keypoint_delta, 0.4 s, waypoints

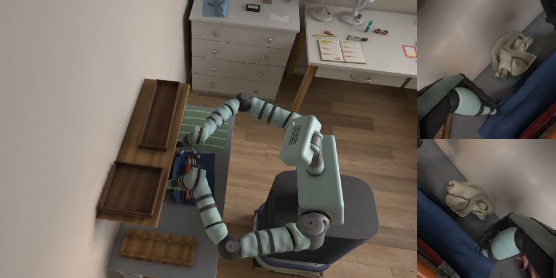R -108 1279 750, -6 100 1, -100 -6 6, 0, tips 13 36 103, 18 46 105, 4 45 104. L -116 1271 568, -9 100 1, 100 9 -5, 0, tips 13 -34 106, 17 -39 105, 5 -41 107. Base. Camera 2111, 3 83 55, 100 -4 0

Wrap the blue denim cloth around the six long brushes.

R502494500499500500499500500t501508497i499492497m500498499 L500500500t501480493i499510496m500507496 B500500500
